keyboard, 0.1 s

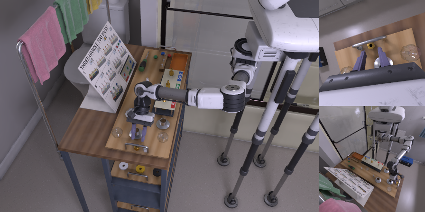R -78 1034 802, -12 89 -45, -96 0 27, 34. Camera 1096, 1 72 69, 100 -2 0

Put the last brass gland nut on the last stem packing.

> f2 s2
